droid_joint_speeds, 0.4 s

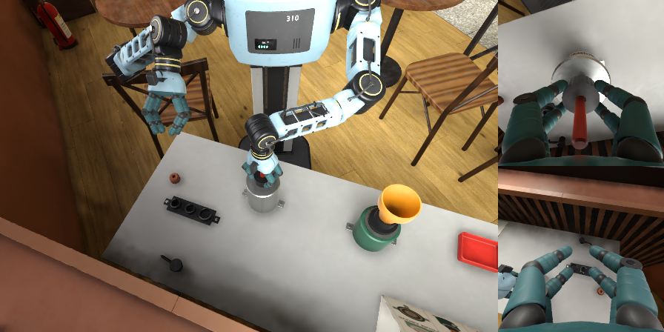R joints 46 62 -16 137 55 -103 142, 474 -287 391, 74 -9 -67, -12 -99 0, 23, tips 19 -20 131, 19 20 131, -19 20 131, -19 -20 131. L joints 75 2 -77 71 72 -96 -57, 483 -54 165, 0 0 -100, 56 83 0, 36, tips 19 26 130, 19 -26 131, -19 -26 131, -19 26 131. Torso joints 720. Base. Camera 921 -40 960, -51 -6 -86, -3 100 -5

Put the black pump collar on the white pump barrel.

[-0.01, 0.00, 0.00, 0.00, 0.00, 0.01, 0.00, 0.80, 0.000, 0.000, 0.000, 0.000, 0.000, 0.000, 0.000, 0.000, 0.000, 0.000, 0.000, 0.000, 0.09, 0.03, -0.14, 0.02, 0.13, 0.10, -2.06, 0.82, -0.002, -0.010, -0.001, 0.000, 0.014, -0.001, 0.000, 0.014, -0.003, 0.000, -0.013, -0.003, 0.002, 0.000, 0.000, 0.000]
